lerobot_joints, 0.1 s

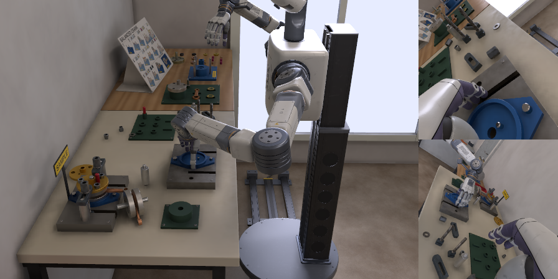R joints 129 105 -95 123 139 -82 -39, 316 -325 281, 10 29 -95, 33 89 30, 96, tips 15 -12 123, 21 106 124, 4 106 125, -13 107 122, -28 104 102. L joints 60 75 -69 121 109 -61 -53, 393 233 43, 0 -1 -100, -2 100 -1, 96, tips 15 18 120, 22 -108 123, 3 -109 124, -13 -105 121, -28 -103 103. Torso joints 643. Camera 279 1551 842, 4 -88 -48, -100 -4 -1
{"right_j1.pos": 128.8, "right_j2.pos": 104.7, "right_j3.pos": -95.0, "right_j4.pos": 122.7, "right_j5.pos": 138.8, "right_j6.pos": -81.6, "right_j7.pos": -39.5, "right_grip.pos": 100, "right_thumb_x.pos": 15.0, "right_thumb_y.pos": -12.1, "right_thumb_z.pos": 123.1, "right_index_x.pos": 21.1, "right_index_y.pos": 105.7, "right_index_z.pos": 124.2, "right_middle_x.pos": 4.0, "right_middle_y.pos": 106.3, "right_middle_z.pos": 125.3, "right_ring_x.pos": -12.5, "right_ring_y.pos": 106.7, "right_ring_z.pos": 121.6, "right_little_x.pos": -28.1, "right_little_y.pos": 104.4, "right_little_z.pos": 102.2, "left_j1.pos": 60.0, "left_j2.pos": 75.5, "left_j3.pos": -68.8, "left_j4.pos": 120.9, "left_j5.pos": 108.7, "left_j6.pos": -61.4, "left_j7.pos": -52.9, "left_grip.pos": 100, "left_thumb_x.pos": 15.2, "left_thumb_y.pos": 17.6, "left_thumb_z.pos": 119.6, "left_index_x.pos": 21.9, "left_index_y.pos": -108.3, "left_index_z.pos": 123.0, "left_middle_x.pos": 3.3, "left_middle_y.pos": -108.7, "left_middle_z.pos": 124.0, "left_ring_x.pos": -13.0, "left_ring_y.pos": -105.0, "left_ring_z.pos": 121.5, "left_little_x.pos": -27.7, "left_little_y.pos": -103.0, "left_little_z.pos": 103.0, "t1.pos": 642.9}

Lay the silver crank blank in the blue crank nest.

{"right_j1.pos": 128.8, "right_j2.pos": 104.7, "right_j3.pos": -95.0, "right_j4.pos": 122.7, "right_j5.pos": 138.8, "right_j6.pos": -81.6, "right_j7.pos": -39.5, "right_grip.pos": 100, "right_thumb_x.pos": 14.9, "right_thumb_y.pos": -12.0, "right_thumb_z.pos": 123.1, "right_index_x.pos": 21.1, "right_index_y.pos": 105.6, "right_index_z.pos": 124.3, "right_middle_x.pos": 3.9, "right_middle_y.pos": 106.3, "right_middle_z.pos": 125.3, "right_ring_x.pos": -12.6, "right_ring_y.pos": 106.7, "right_ring_z.pos": 121.6, "right_little_x.pos": -28.1, "right_little_y.pos": 104.3, "right_little_z.pos": 102.2, "left_j1.pos": 60.4, "left_j2.pos": 75.6, "left_j3.pos": -68.5, "left_j4.pos": 121.1, "left_j5.pos": 109.1, "left_j6.pos": -61.9, "left_j7.pos": -52.6, "left_grip.pos": 100, "left_thumb_x.pos": 15.4, "left_thumb_y.pos": 14.5, "left_thumb_z.pos": 121.4, "left_index_x.pos": 20.9, "left_index_y.pos": -108.6, "left_index_z.pos": 122.8, "left_middle_x.pos": 4.3, "left_middle_y.pos": -108.7, "left_middle_z.pos": 124.2, "left_ring_x.pos": -12.1, "left_ring_y.pos": -109.6, "left_ring_z.pos": 120.1, "left_little_x.pos": -27.6, "left_little_y.pos": -106.8, "left_little_z.pos": 100.9, "t1.pos": 643.0}
